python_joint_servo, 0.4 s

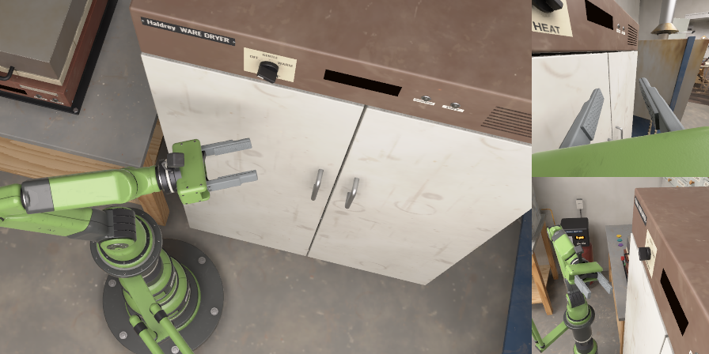R joints 24 -43 129 -62 -5 -130, 277 -108 1408, 93 -35 10, -36 -90 25, 59. Camera 35 -485 2736, 18 24 -95, 85 -52 3
arm.servo_j([0.427, -0.748, 2.256, -1.082, -0.090, -2.265])
arm.gripper.move(0.059)

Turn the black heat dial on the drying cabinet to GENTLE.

arm.servo_j([0.889, -0.539, 2.100, -0.974, -1.029, -1.991])
arm.gripper.move(0.047)
